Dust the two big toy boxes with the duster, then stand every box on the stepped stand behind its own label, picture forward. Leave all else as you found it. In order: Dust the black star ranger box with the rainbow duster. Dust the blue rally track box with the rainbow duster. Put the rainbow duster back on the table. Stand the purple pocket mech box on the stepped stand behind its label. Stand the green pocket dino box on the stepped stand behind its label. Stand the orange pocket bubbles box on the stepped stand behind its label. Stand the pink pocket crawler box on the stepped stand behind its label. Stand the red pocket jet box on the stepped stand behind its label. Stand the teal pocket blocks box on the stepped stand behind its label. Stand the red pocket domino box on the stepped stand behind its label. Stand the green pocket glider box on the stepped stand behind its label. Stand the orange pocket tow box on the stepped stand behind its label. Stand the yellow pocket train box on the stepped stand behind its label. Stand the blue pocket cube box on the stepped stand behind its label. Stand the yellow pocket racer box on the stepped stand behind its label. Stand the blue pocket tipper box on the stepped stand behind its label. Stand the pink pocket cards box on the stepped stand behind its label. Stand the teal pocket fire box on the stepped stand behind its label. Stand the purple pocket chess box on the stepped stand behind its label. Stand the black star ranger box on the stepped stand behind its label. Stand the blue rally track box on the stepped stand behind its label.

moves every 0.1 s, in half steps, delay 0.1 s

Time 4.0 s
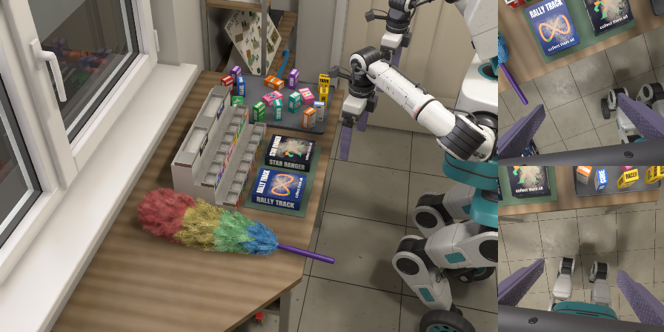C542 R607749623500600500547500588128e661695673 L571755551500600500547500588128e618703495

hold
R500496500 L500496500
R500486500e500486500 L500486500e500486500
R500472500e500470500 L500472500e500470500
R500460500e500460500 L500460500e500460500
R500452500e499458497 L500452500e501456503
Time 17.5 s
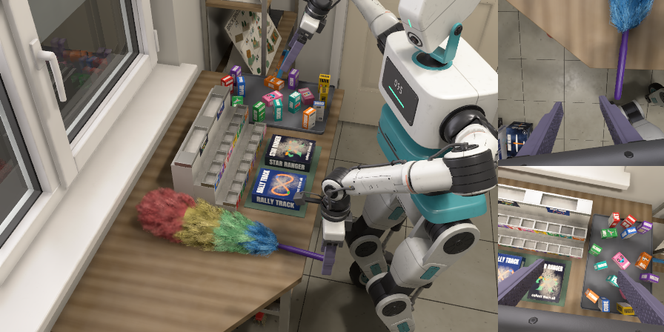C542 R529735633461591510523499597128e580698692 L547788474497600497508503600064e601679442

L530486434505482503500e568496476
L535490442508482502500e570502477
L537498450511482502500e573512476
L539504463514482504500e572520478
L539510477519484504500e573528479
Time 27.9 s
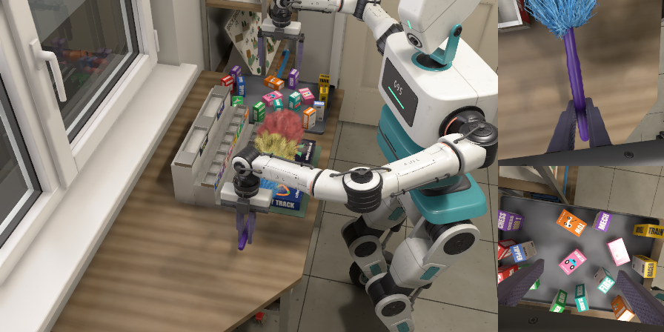C542 R526778688500600500597500475128e599725698 L495801503498599489597499474016e562724474

hold
L498500499
hold
R498500499500500500460 L504500498
R498500499500500500460 L523500493e508490475
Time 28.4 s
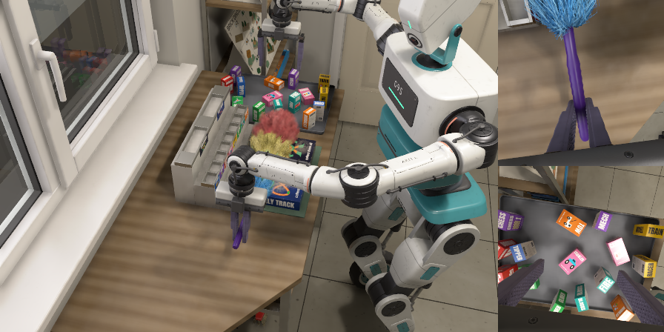C542 R526778688500600500597500475128e599725698 L491801504496599489597501474016e560724478

R500500500500500500460 L548500487
L570502481
R502500501500500500460 L582502477
R500500500500500500460 L587502475
R500500500500500500471 L586500477
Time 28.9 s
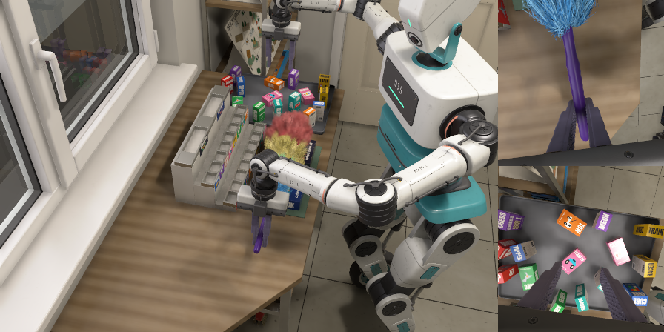C542 R526778688500600500597500475067e599724698 L505801500495599488597502476016e567722463

L570502481e535492453
L546502486e521488473
L504502486e502494497
L464502486e484504519
L432504485e472506535
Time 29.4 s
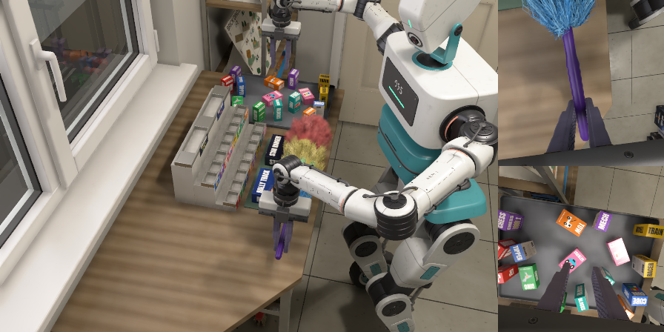C542 R526778688500600500597500475038e599724698 L518801495497599489597500475016e575721452

L417506483e466508545
L411504482e464508553
L413504483e461504561
L419504484
L430502484
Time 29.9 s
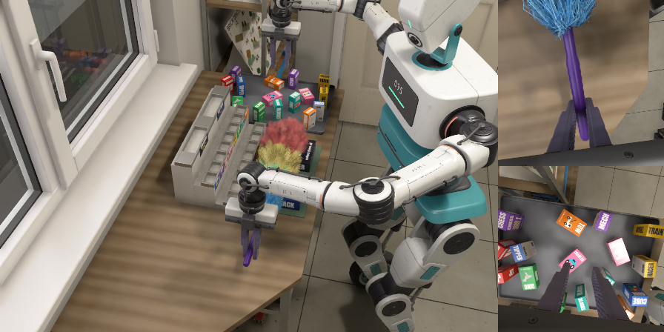C542 R526778688500600500597500475038e599724698 L496803491498599489597500474016e566723465

L467502485
L506502483
L544500477
L571500475
L584502476
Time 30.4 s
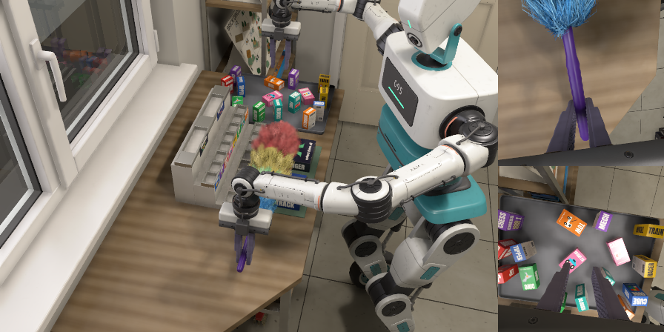C542 R526778688500600500597500475038e599724698 L496803486496599488597501476016e565723466

L588502478
L582500479e549490441
L571494482e541486455
L547470491500500500500e527478470
L525448501501494498500
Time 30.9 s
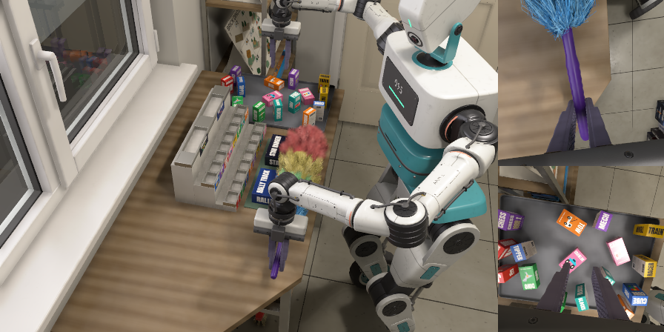C542 R526778687500600500597500475038e599724698 L517802480496599488597501476016e580721447

L519428511503480499500
L524418519506466501500
L532424521509460501500
L532436524509458501500
L529446522509456501500
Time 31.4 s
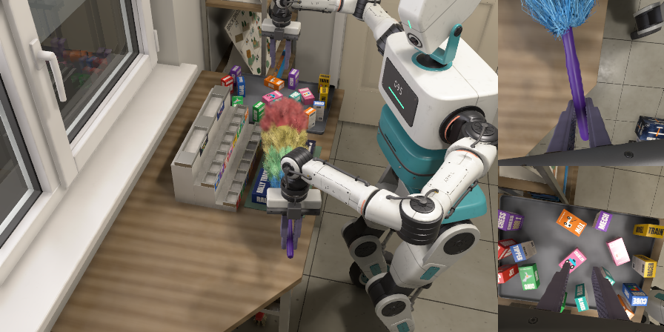C542 R526778688500600500597500475038e599724698 L524782484497600491600504503016e585714443

L529452522509456501500
L527458521507456500500
L527464521505456499500e508482495
L525470520504456500500e507480497
L526476518506456501500
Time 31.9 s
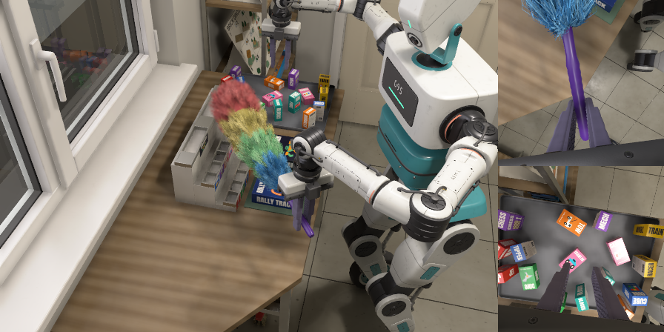C542 R526778688500600500597500475038e599724698 L532770490498600496590503544016e587709441

L525482517506456501500
L523486516504456500500
L523494516503456499500
L523498516503456499500
L521506515504456498500
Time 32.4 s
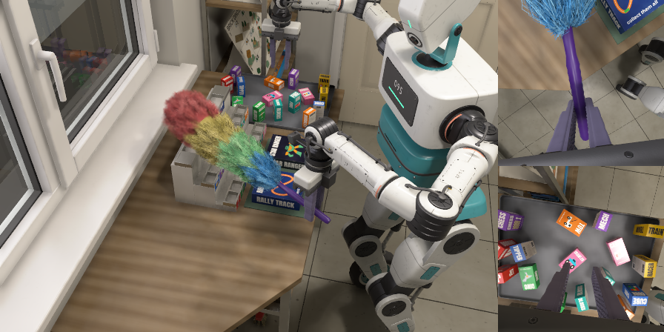C542 R526778688500600500597500475038e599724698 L539767495499600498563502578016e589707440

L521516515504458498500
L521538515503460499500
L518560513501462498500e501514498
L512584507499474497500
L507602504499488497500
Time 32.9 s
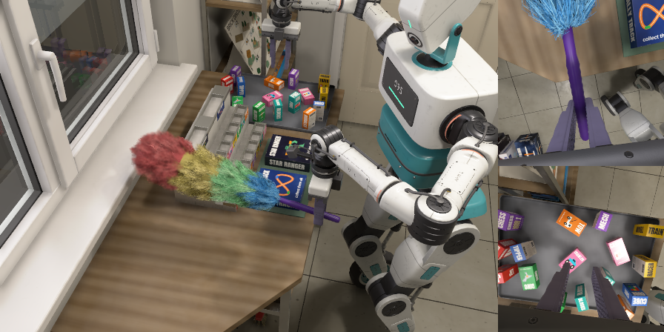C542 R526778688500600500597500475038e599724698 L544777498501600499529500596016e590710439

L503610502499496497500
L500608500499498497500
L500604500
L498596499500500500500e490538513
L500574500500502500500
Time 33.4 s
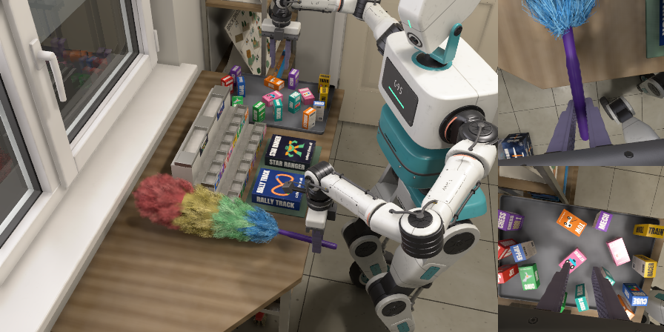C542 R526778688500600500597500475038e599724698 L545807499505600499525500597016e587722441

L500550500
L500536500
L500528500
L498516499
hold
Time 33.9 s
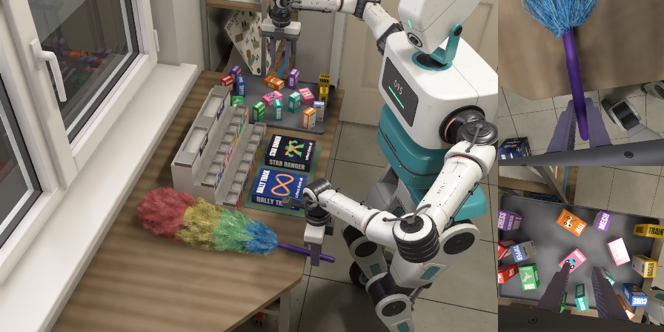C542 R526778688500600500597500475038e599724698 L545819499505600499526500596016e586728443

hold
L500500500498498499500
hold
hold
L500500500501498498534
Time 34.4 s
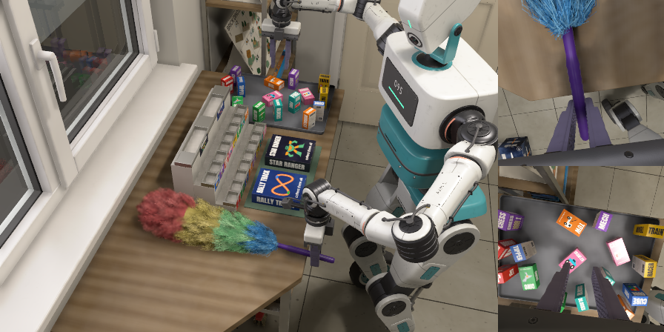C542 R526778688500600500597500475038e599724698 L545819499505600498526501597016e586729444

hold
L501500498500500500500
hold
hold
hold
